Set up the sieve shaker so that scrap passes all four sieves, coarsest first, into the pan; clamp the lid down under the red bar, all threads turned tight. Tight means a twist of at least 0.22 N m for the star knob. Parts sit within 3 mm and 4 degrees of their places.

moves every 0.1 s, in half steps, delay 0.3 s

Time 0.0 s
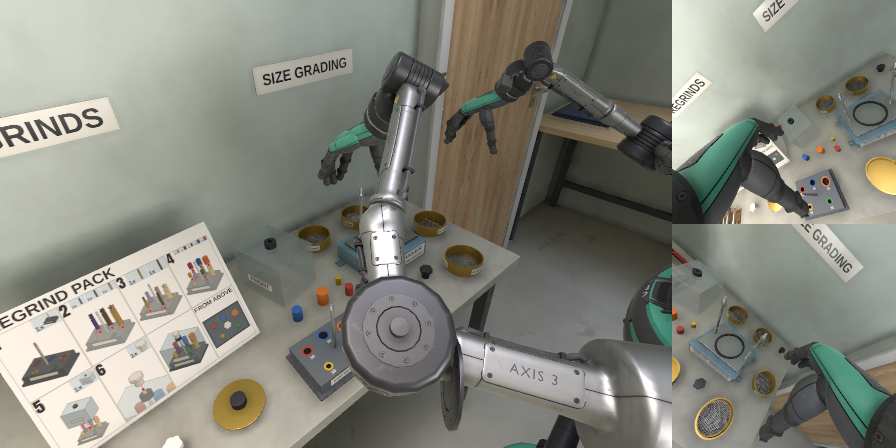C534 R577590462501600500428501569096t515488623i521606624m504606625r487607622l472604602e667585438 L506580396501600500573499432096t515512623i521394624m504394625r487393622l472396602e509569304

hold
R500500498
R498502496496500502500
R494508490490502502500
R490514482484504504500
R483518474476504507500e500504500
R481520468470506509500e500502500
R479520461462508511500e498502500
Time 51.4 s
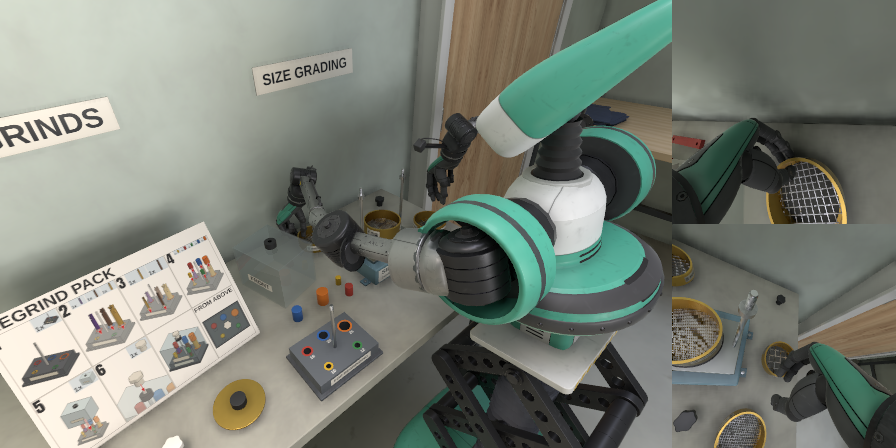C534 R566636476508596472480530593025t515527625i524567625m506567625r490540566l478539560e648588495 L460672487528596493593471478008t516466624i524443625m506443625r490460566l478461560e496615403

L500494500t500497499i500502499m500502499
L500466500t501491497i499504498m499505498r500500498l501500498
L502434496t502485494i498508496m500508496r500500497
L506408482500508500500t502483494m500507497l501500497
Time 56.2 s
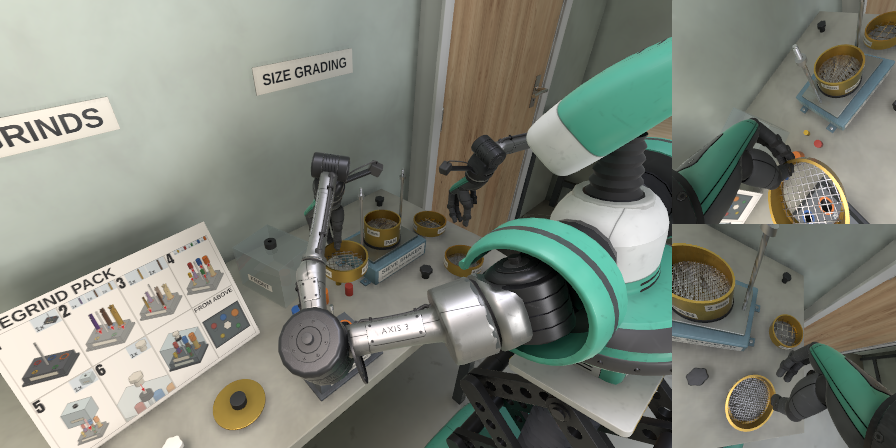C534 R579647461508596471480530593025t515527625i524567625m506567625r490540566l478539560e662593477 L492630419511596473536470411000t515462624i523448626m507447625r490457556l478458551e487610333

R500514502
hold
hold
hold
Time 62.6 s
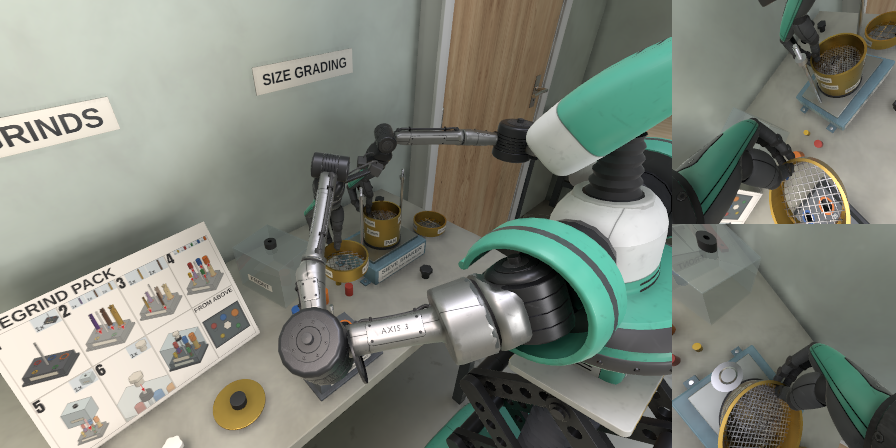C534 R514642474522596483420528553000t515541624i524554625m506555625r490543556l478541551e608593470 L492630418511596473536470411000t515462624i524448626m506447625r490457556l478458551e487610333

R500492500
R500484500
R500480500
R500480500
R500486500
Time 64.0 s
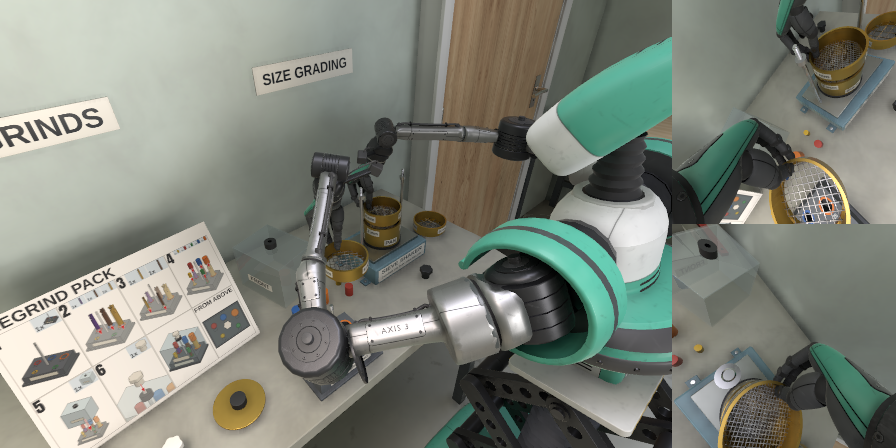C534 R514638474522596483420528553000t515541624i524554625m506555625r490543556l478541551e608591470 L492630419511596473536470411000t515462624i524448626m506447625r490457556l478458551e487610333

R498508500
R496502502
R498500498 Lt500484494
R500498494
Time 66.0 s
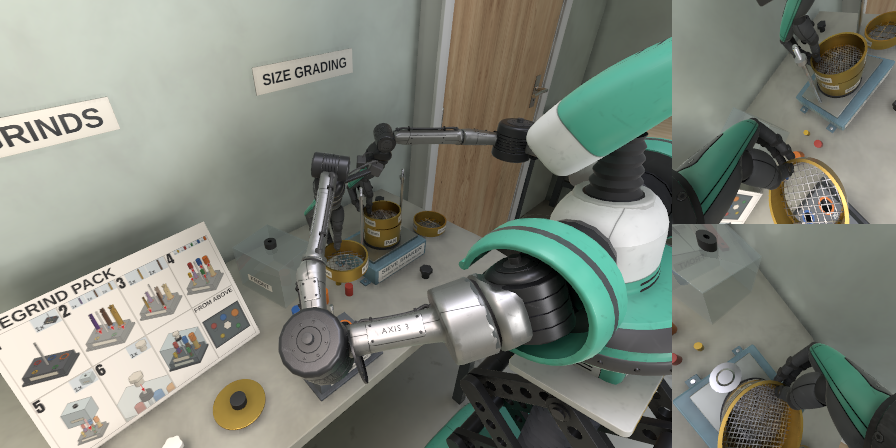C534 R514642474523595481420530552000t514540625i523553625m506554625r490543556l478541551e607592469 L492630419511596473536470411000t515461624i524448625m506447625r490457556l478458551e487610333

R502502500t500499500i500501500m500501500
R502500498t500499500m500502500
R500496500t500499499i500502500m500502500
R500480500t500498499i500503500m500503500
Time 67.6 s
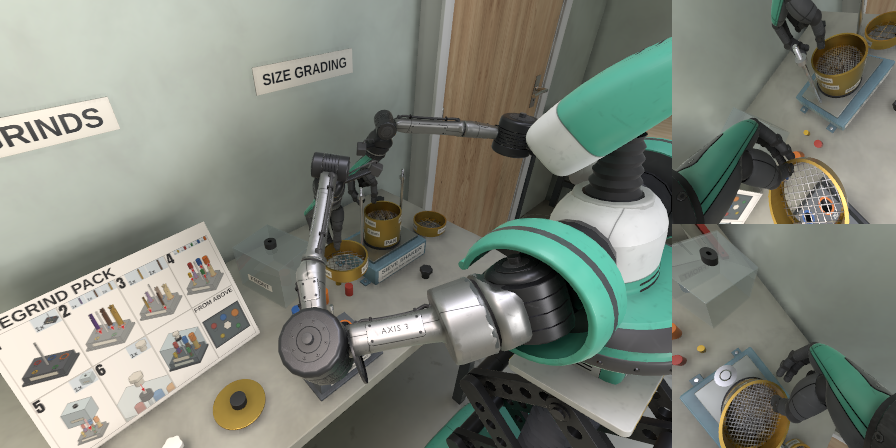C534 R514633475523595481420530552026t515526624i524567625m506567625r490540565l478540558e607589469 L492630418511596473536470411000t515461624i524448625m506447625r490457556l478458551e487610333

R558504583502526500500l500499501
R564522576502528498500
R568540564502526498500
R569554556500526498500
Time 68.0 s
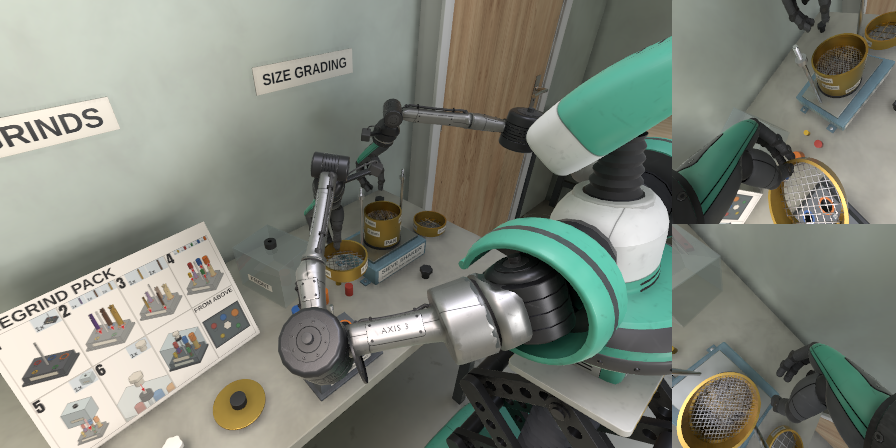C534 R522630489520595478429530564026t515526624i524567625m506567625r490540566l478540559e613587472 L492630419511596473536470411000t515461624i524448626m506447625r490457556l478458551e487610333

R571562546500524500500e562520518
R573562540502522500500
R575562532502522500500
R577564526500522498500
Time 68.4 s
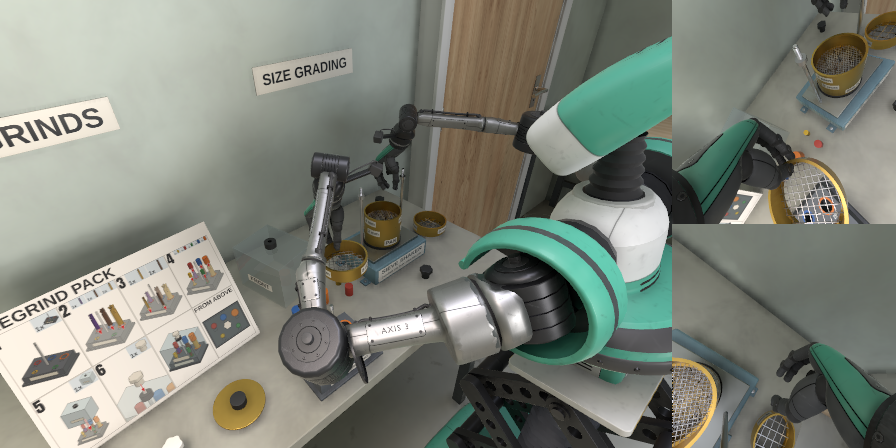C534 R536639502517595475443530576026t515526624i524567625m506567625r490540566l478539560e624591476 L492630419511596473536470411000t515461624i524448626m506447625r490457556l478458551e487610333

R577562520500520498500
R572558516500518498500
R558546511500514500500
R540532505500510500500
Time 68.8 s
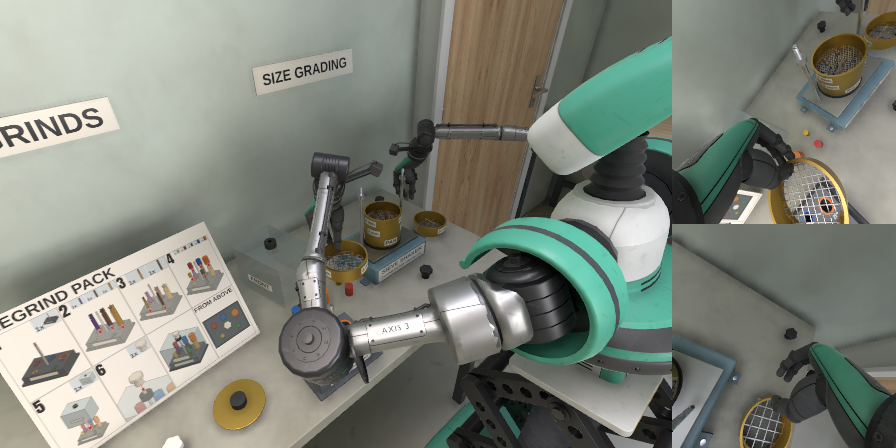C534 R552652508513596473456530585026t515526624i524567625m506567625r490540566l478539560e637595479 L492630419511596473536470411000t515461624i524448626m506447625r490457556l478458551e487610333

R522516503502506500500
hold
R502500500
hold
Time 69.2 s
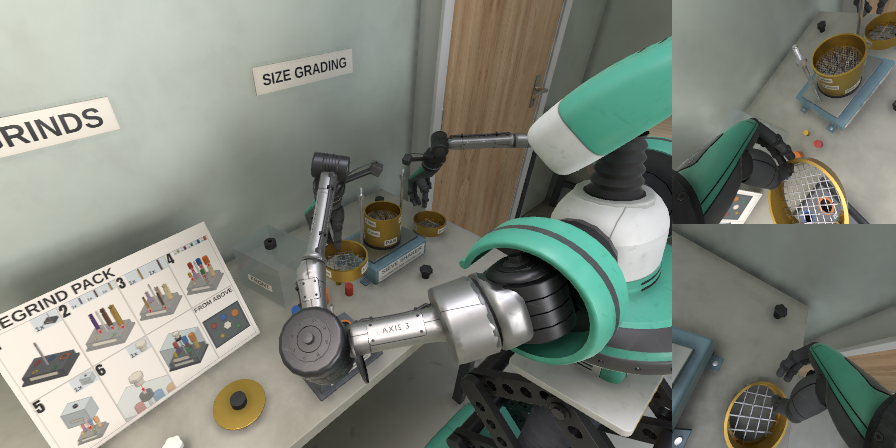C534 R562661510511596473464529588026t515526624i524567625m506567625r490540566l478539560e648599479 L492630419511596473536470411000t515461624i524448626m506447625r490457556l478458551e487610333

hold
R502516500
R504532500t500502500i500498500m500498500e500506500
R504540500t500505500i500496500m500496500e498508500
R502536500e496508500
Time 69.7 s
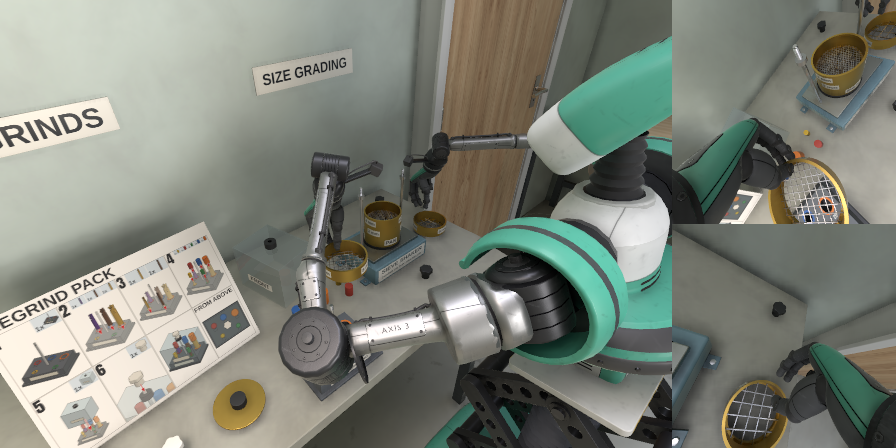C534 R563662510511596473464529589026t515526624i524567625m506567625r490540566l478539560e649599479 L492630419511596473536470411000t515461624i524448626m506447625r490457556l478458551e487610333

R500534500t500504500i500496500m500496500
R502530500t500504500i500496500m500496500
R500516498i500496500m500496500
R500504498t500504500i500496500m500496500 Lt502484494i498509496
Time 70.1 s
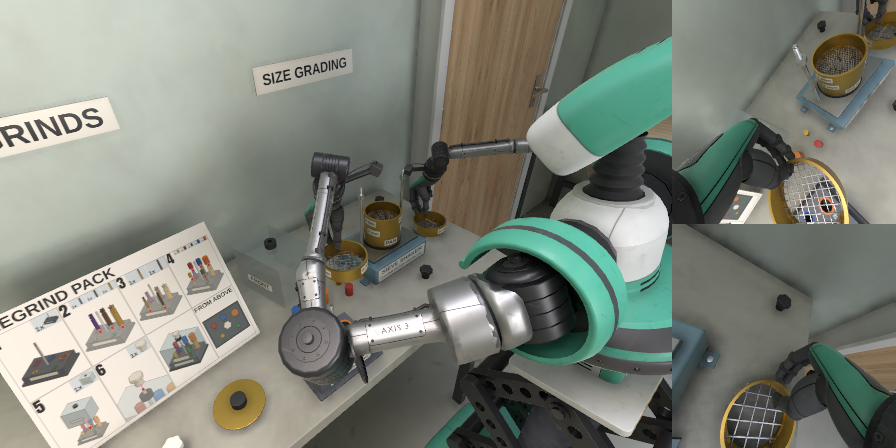C534 R563669510511596473464529589019t515530624i524564625m506564625r490540566l478539560e649601479 L492630419511595473536470411000t515461624i524448626m506447625r490457556l478458551e487610333

Rt500504500i500496500m500496500
Rt500504500i500496500m500496500
Rt500504500i500496500m500496500
Rt500504500i500495500m500501500
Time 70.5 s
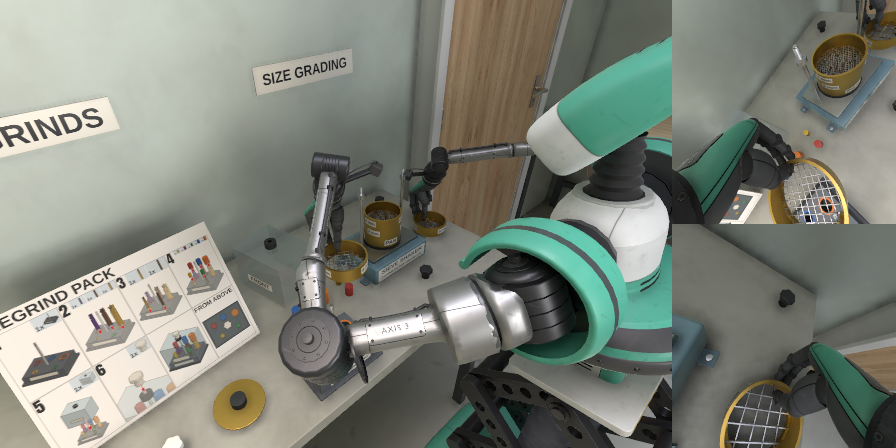C534 R564673510511596473464529589010t515534624i524559625m506559625r490540566l478539560e648602479 L492630419511596473536470411000t515462624i524449625m506447625r490457556l478458551e487610333

Rt500504500i500495500
Rt500504500
R500494500t500503499i499498499m500497500
R502468500t501510496i498496498m500494498r500501498l501501498
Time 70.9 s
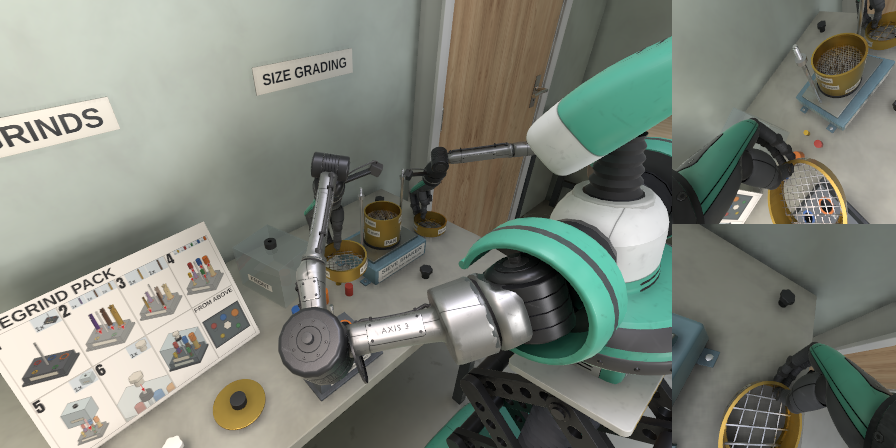C534 R564673510511596473464529589002t515538624i524555626m506557625r490540566l478539560e648602479 L492630419511596473536470411000t515462624i525449625m506447625r490457556l478458551e487610333

R504436496500498500500t502516493i498492496m499491496r500500497
R517412480500490500500t502516493l501500497
R531410461500478500500t502516494i498491497m499492497r500500497l500500498
R541432451500470500500i498492497r500500497l500500498
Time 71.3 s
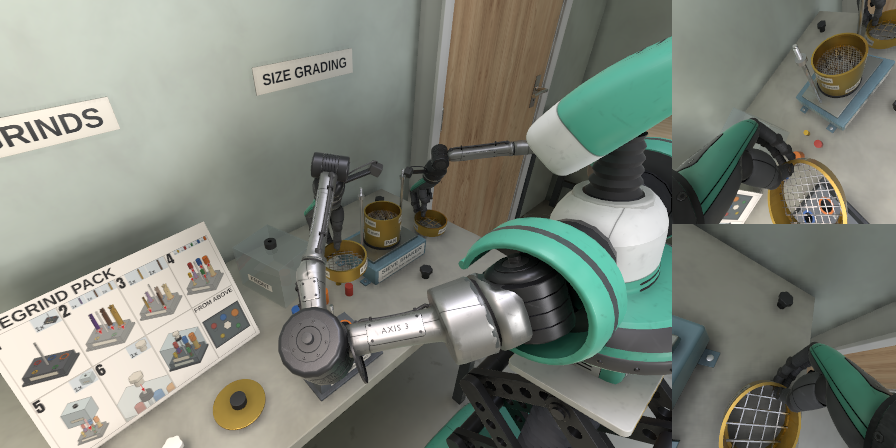C534 R564669510511596473464529589001t515539624i523554626m507556625r490540565l479539559e649602479 L492630419511595472536470411000t515462624i525449625m506447625r490457556l478458551e487610333

R543462445498466498500m500493497r500500497l500500498
R545486441498462498500r500500497l501501498e560488487
R546496439498460498500
R550500435498460498500r500501497l500501498
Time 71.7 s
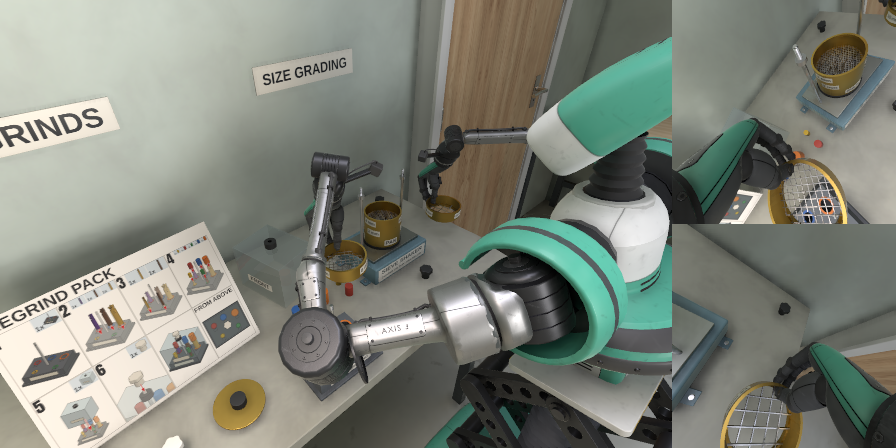C534 R570653503515596476450528582000t514540624i523553625m506555625r490540562l479540556e658596478 L492630418511596473536470411000t515462624i525449625m506447625r490457556l478458551e487610333

R550500435498462500500
R543498447498468500500
R531498459498476500500r499501498l500501498
R517500478498486498500
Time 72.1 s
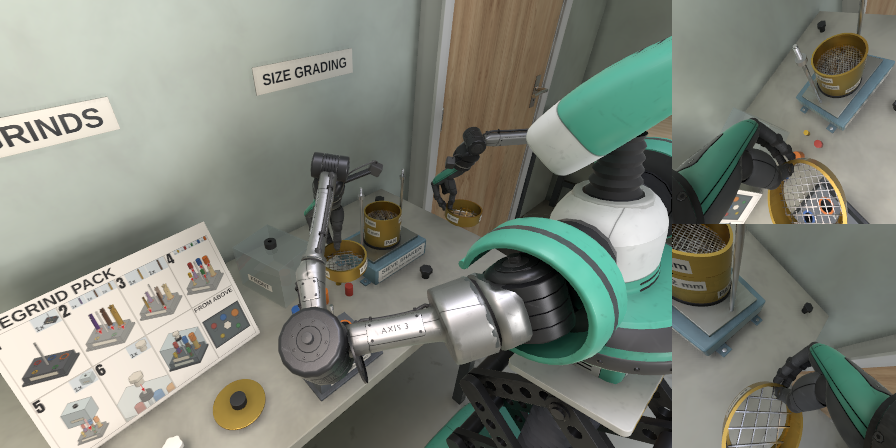C534 R580653490521596481430529565000t514540624i524552625m506555625r490541559l479541553e670595475 L492630419511595473536470411000t515462624i525449625m506447625r490457556l478458551e487610333

R506500492
Rr500502499 Lt503484494
hold
L504496500
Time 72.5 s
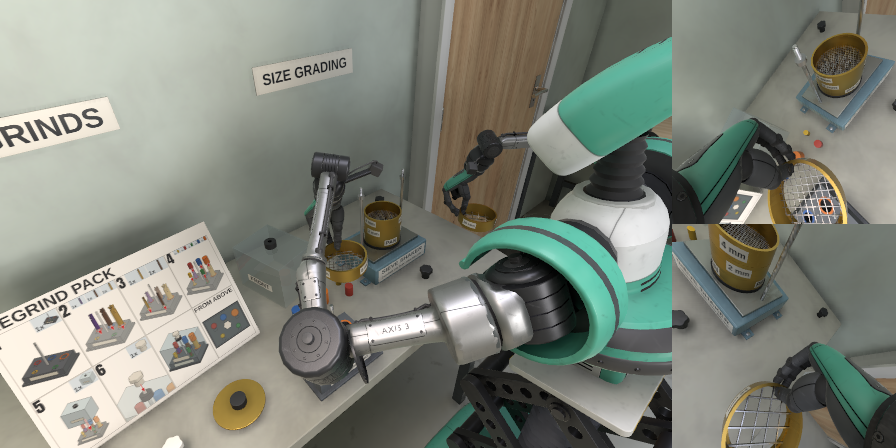C534 R585653483524596484421529554000t514540624i524552625m507555625r490541556l478542551e678595471 L492630418511596473536470411000t515462624i525449625m506447625r490457556l478458551e487610333

L526484509500502500500
L552468519498504500500
L575454530498508500500e498484560
L587448540498508500500e496458568
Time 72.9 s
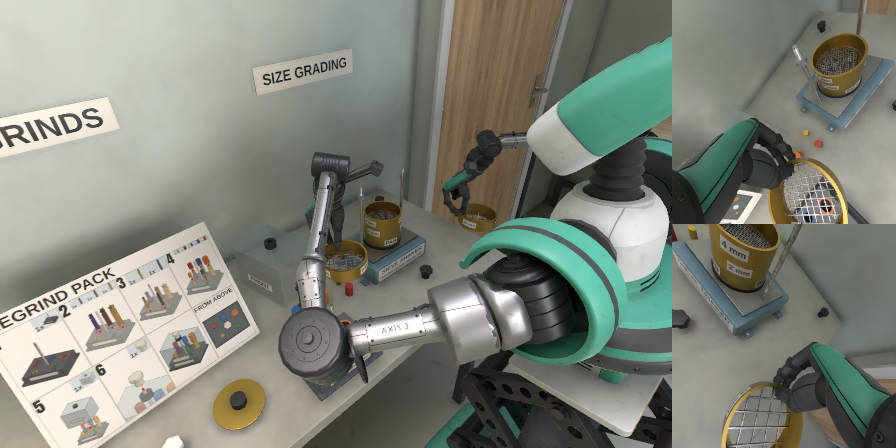C534 R585653483524596483421530554000t514540624i524552625m507555625r490543556l478542551e678595471 L492630419511595472536470411000t515462624i525449625m506447625r490457556l478458551e487610333

L589444546498508500500e496438568
L587448550498508498500e504436576
L587466558498508498500e512444578
L586486568498510498500e520462582
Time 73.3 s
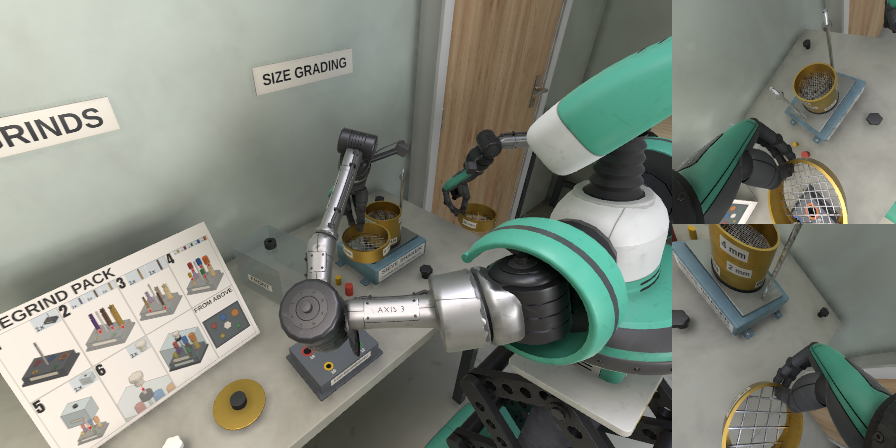C534 R585653483524596483421530554000t514540624i524552625m507555625r490543556l478542551e678595471 L508620426509595471531470410000t515462624i525449625m506447625r490457556l478458551e486606344

L580506574498510498500e530482587
L570522576498508498500e534500581
L546538577500506500500
L520544578500504500500
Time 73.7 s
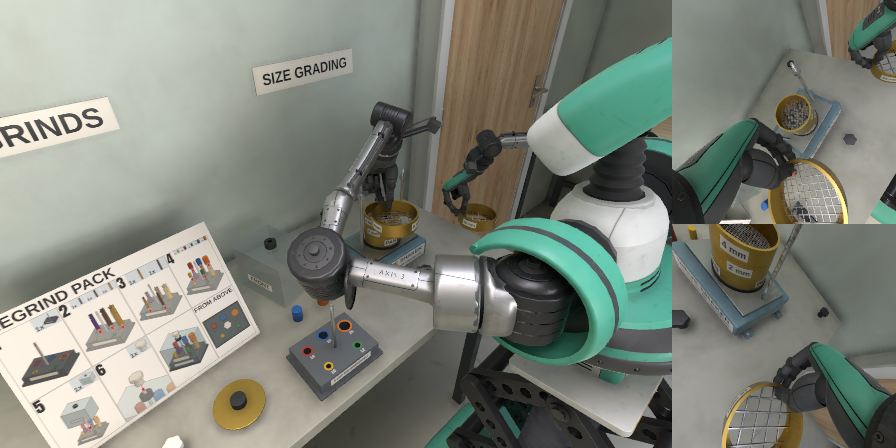C534 R585653483524596483421530554000t514540624i524552625m507555625r490543556l478542551e678595471 L526615438508595469525468409000t515462624i525449625m506447625r490457556l478458551e489595360

L492534580i496509496
L476520583
L466508581
L466506575
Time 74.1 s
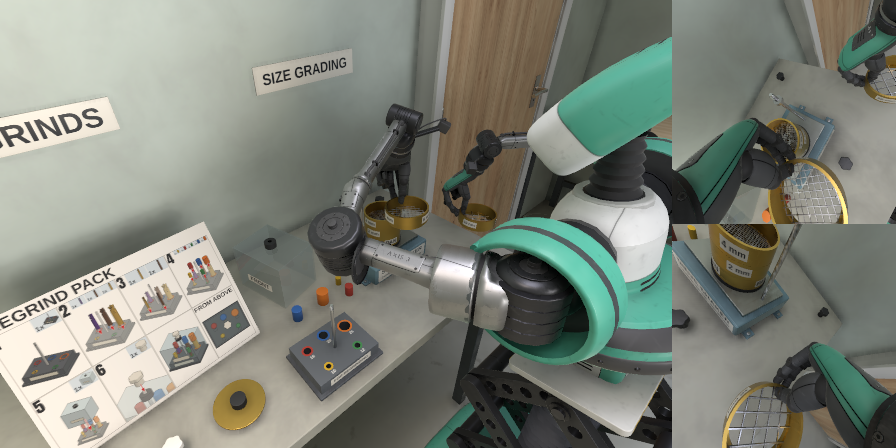C534 R585653483524596483421530554000t514540624i524552625m507555625r490543556l478542551e678595471 L534622454507594467521467408000t515462624i525449625m506447625r490457556l478458551e496595375

L464504567
L465506557502500500500
L471510541
L481516524
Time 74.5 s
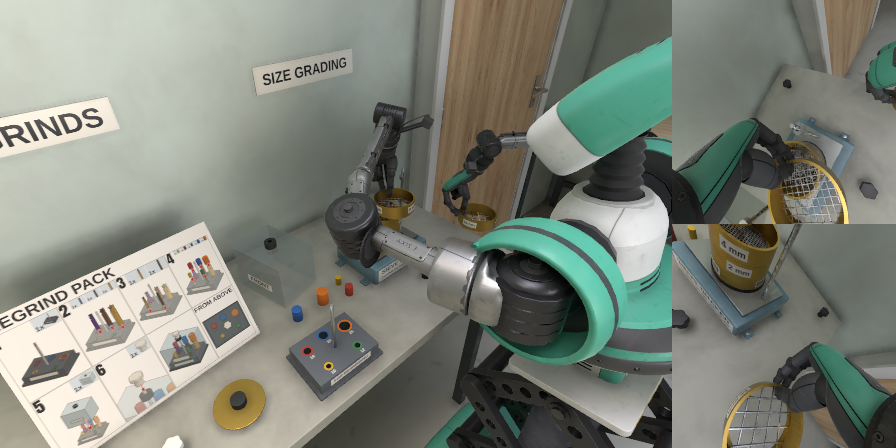C534 R585653483524596483421530554000t514540624i524552625m507555625r490543556l478542551e678595471 L527625471507594467521466408000t515462624i523448625m506447625r490457556l478458551e503594385

L488512510
L494506502
L498500500
Rt504516494i498493497m499492496
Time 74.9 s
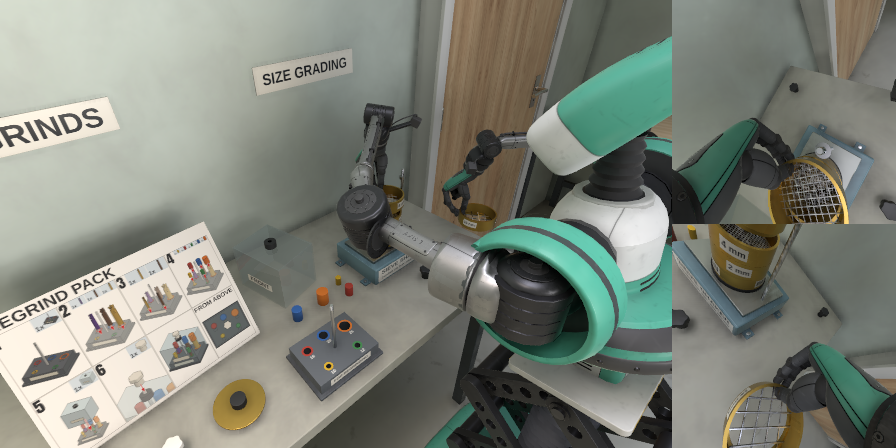C534 R585653483524596483421530554000t514540624i524552625m507555625r490543556l478542551e678595471 L523628479507594468521467408000t515462624i523448625m506447625r490457556l478458551e508594391

hold
hold
L498506500500500502500
L494514500
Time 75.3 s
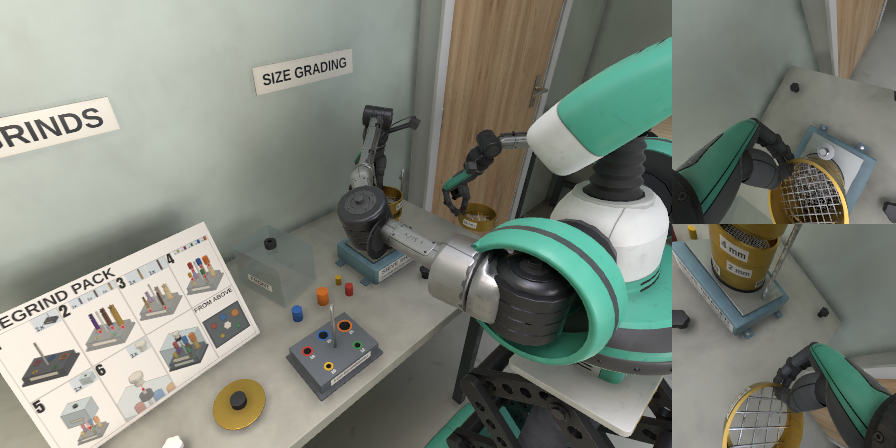C534 R585653483524596483421530554000t515540624i523553625m506555625r490543556l478542551e678595471 L522628479507595468521467408000t515462624i523448625m506447625r490457556l478458551e508594391

L494518498498500502500
L496516498498500502500t502484494i499508497
L498516500
L500514500
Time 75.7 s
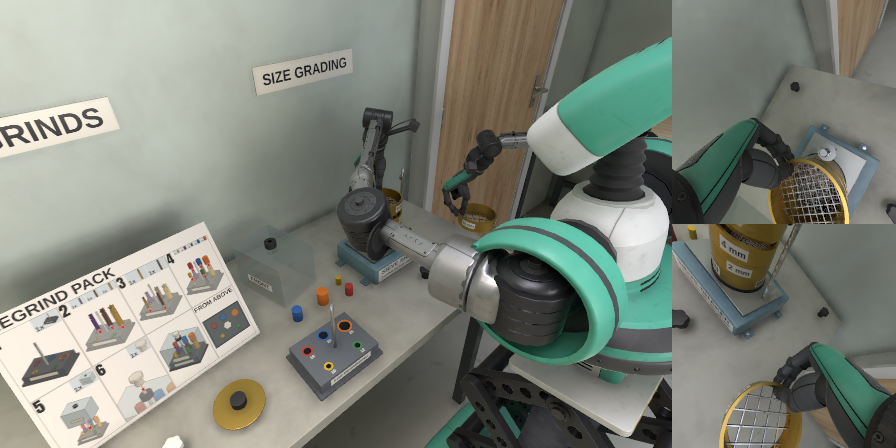C534 R585653483524596483421530554000t515540624i523553625m506555625r490543556l478542551e678595471 L521630479506595468521468408000t515462624i523448625m506447625r490457556l478458551e508595391

L500510498e496498498
hold
hold
hold
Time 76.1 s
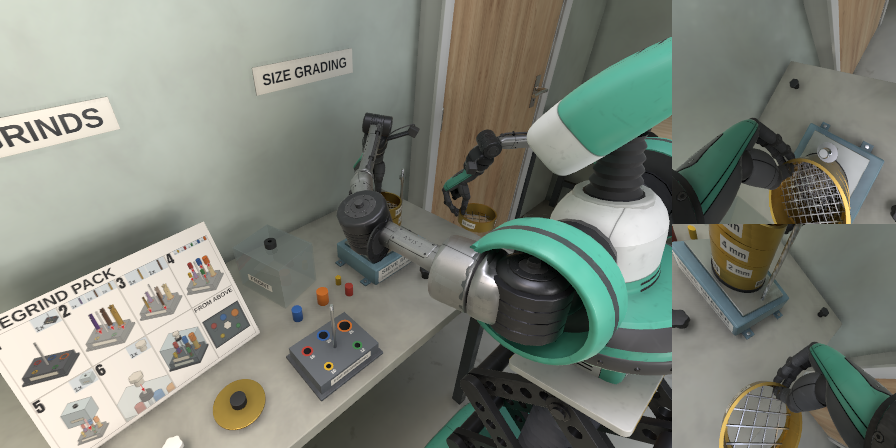C534 R585653483524596483421530554000t515540624i523553625m506555625r490543556l478542551e678595471 L521633479506595468522467408000t515462624i524448625m506448625r490457556l478458551e508596390

Lt501487495i498506497m500504498
L500502498t500496498i499502499m500501499
Lt500501500i500499500m500499500
L500496500t500501500i500498500m500498500
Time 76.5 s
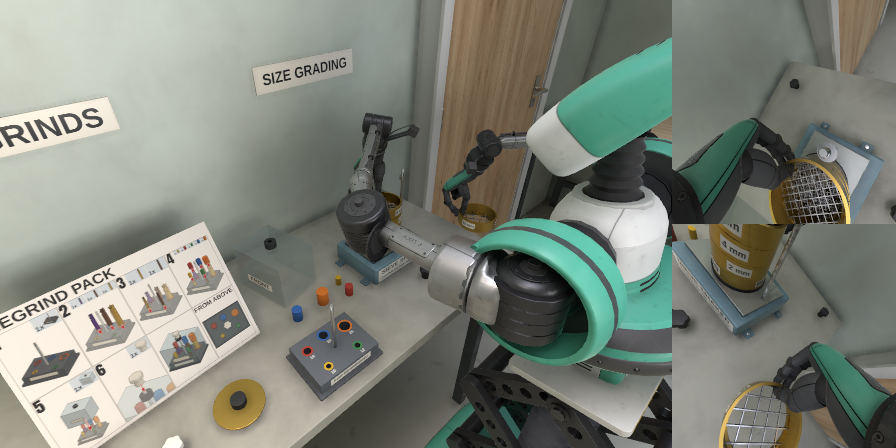C534 R585653483524596483421530554000t515540624i523553625m506555625r490543556l478542551e678595471 L521633479506595468522468408000t515462624i524449625m506448624r490457556l478458551e508596390

L500482500t500501500i500498500m500497500
Rt502516494 L500464500t500502500i500497500m500497500
L500458498t500505500i500493500m500494500r500501501l500501501
L502462498t500511500i500487500m500489501r500501502l500500503
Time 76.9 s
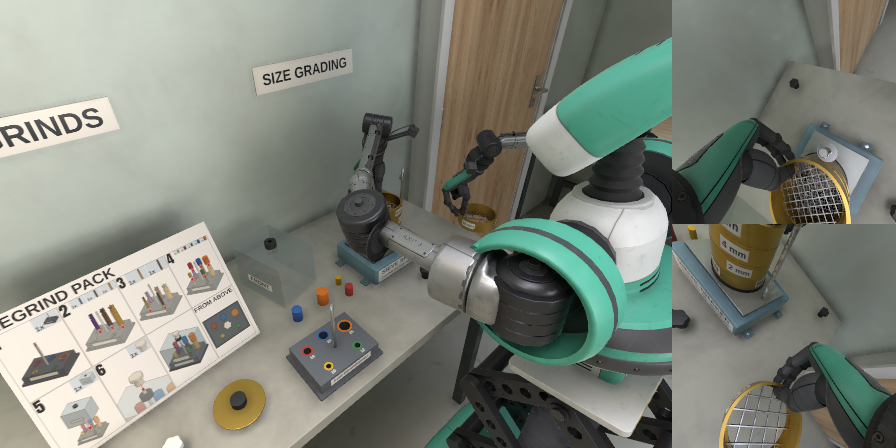C534 R585653483524596483421530554000t515540624i523553625m506555625r490543556l478542551e678596471 L521633479506594467522467408003t515464624i523447625m506446624r490457556l478458551e508596390

L502476500t500508500m500490501r500502506l500501504
L500490500r500501504l501503504
Lm501497500r500502507l501502505
Lr500501505l500500503
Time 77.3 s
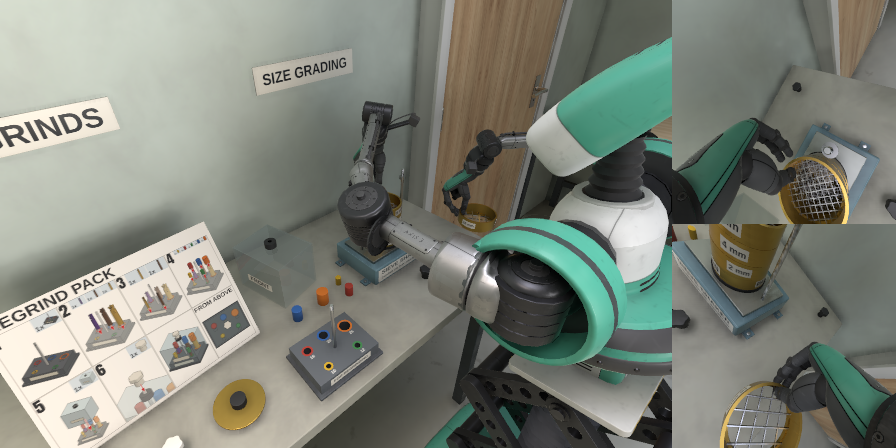C534 R585653483524596483421530554000t515540624i523553625m506555625r490543556l478542551e678595471 L521625479506594468522467408018t515471624i523438625m506438625r490458557l478459553e509592391

L500496496t500502500i500498500m500498500l500499503
L492474484502498502500t500507500i500492500m500492500r500500502l501500502
L481450468502496502500t500511500i500489500m500489500l501500501
L471426453504492502500t500509500l501501501
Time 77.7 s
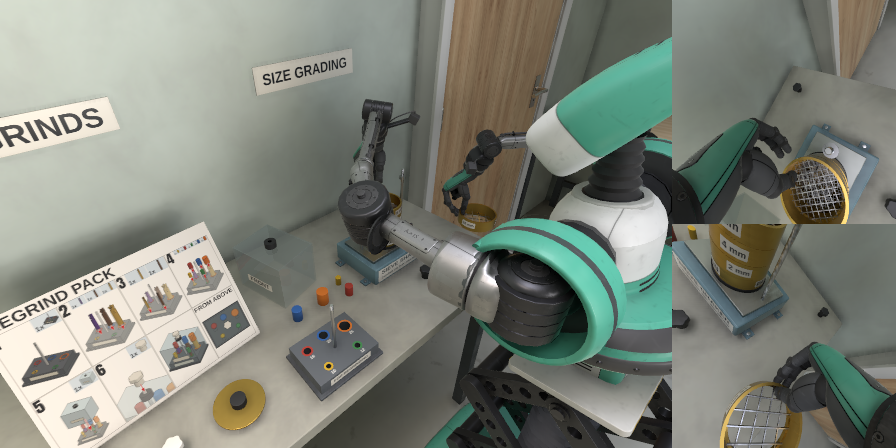C534 R585653483524596483421530554000t515540624i523553625m506555625r490543556l478542551e678596472 L521625479506594468522467408026t515474624i523433625m507433625r490460565l478460558e509592391

R498494496 L467416443504492502500
R486474488 L460426433504490502500e461472449
R469448479 L454444425504490502500
R453426471502498498500 L446470415504488502500
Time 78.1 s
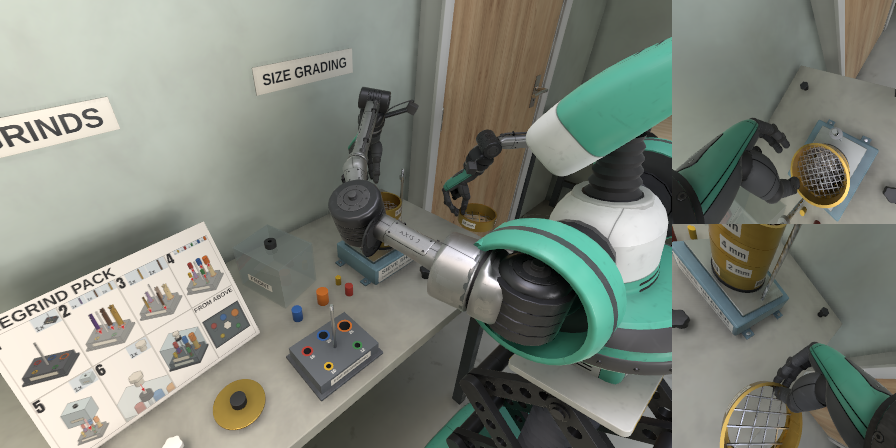C534 R585653483524596483421530554000t515540624i523553625m506555625r490543556l478542551e678596471 L517614472505595470526470408046t515484624i523423625m506422625r490460566l479461559e505589387

R445416463e441470523 L442492407504486502500
R441410461 L440510405504486504500
R443408461500500498500 L442522409504486504500
R443410461500500498500 L446536413504486502500
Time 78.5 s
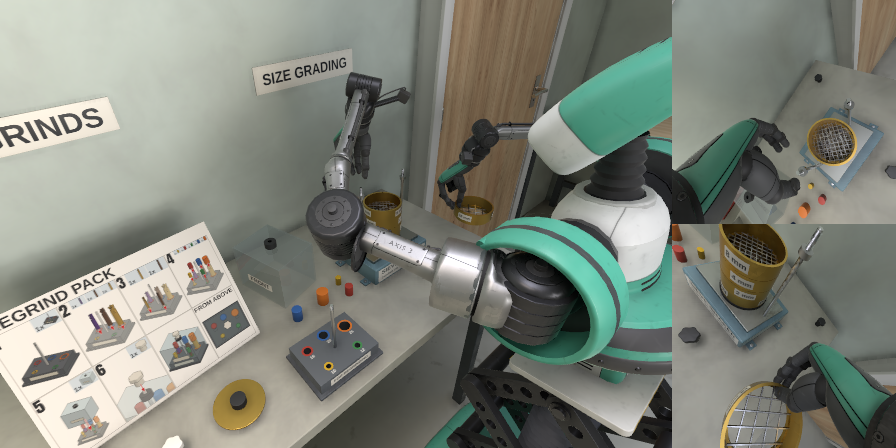C534 R578642478525596484421530553000t515540624i523553625m506555625r490543556l478542551e672593474 L507604456506596474533474409048t515484624i523422625m506422625r490460566l479461560e495586374

R441414459500500498500 L448544415504486502500e475526395
R431430454500500498500 L448550413504488502500
R419450446502498496500e402464500 L446550413504488504500
R408476440e396468493 L446550415506488504500
